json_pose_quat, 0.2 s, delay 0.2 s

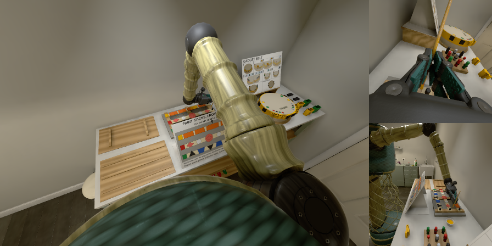R 749 -619 142, -8 -96 -29, -100 8 0, 7. Base. Head -27 50. Camera 120 -36 819, 58 -29 -76, -45 -89 0
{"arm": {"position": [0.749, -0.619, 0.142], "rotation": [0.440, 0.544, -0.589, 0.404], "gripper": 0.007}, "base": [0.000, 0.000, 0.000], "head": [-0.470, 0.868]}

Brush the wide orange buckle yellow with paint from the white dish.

{"arm": {"position": [0.796, -0.518, 0.149], "rotation": [0.503, 0.498, -0.536, 0.460], "gripper": 0.000}}
